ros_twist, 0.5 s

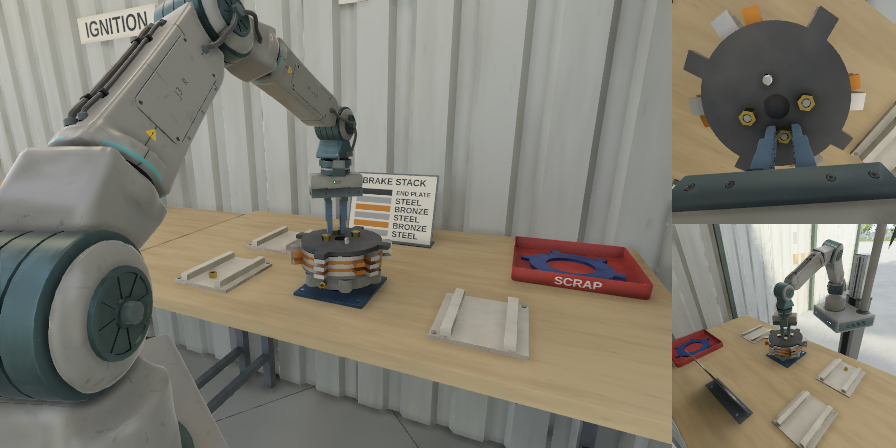R 560 361 133, 0 1 -100, -90 43 0, 18. Base. Camera 90 -324 370, 55 79 -27, 82 -57 -2

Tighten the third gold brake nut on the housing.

twist: {linear: {x: -0.002, y: 0.001, z: 0.000}, angular: {x: -0.01, y: 0.00, z: 0.00}}
gripper: {position: 0.030}
cmd_vel: {linear: {x: 0.000, y: 0.000}, angular: {z: 0.000}}
